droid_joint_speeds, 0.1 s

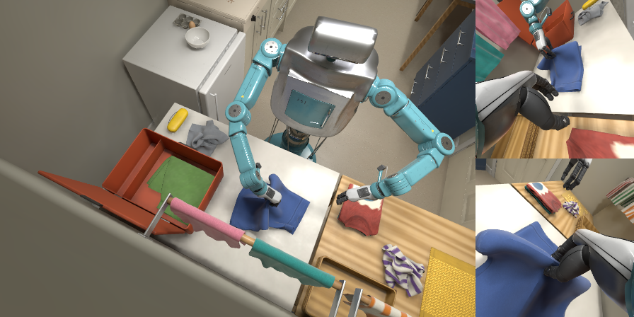R joints 77 8 -75 51 98 -64 -57, 558 10 113, 0 0 -100, 0 100 0, 3, tips 15 30 125, 21 47 125, 2 48 125. L joints 35 70 -28 114 90 -65 -25, 432 302 184, 0 0 -100, -58 82 0, 50, tips 15 -14 124, 21 -80 126, 4 -79 125. Torso joints 331. Base. Camera 918 -1 1278, -38 -17 -91, -43 90 2

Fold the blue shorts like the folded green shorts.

[0.14, 0.08, 0.06, 0.19, -0.01, -0.14, 0.19, 1.00, 0.000, 0.000, 0.000, 0.000, 0.000, 0.000, 0.000, 0.000, 0.000, 0.00, 0.00, 0.00, 0.00, 0.00, 0.00, 0.00, 0.48, 0.000, 0.000, 0.000, 0.000, 0.000, 0.000, 0.000, 0.000, 0.000, 0.000, 0.000, 0.000, 0.00]
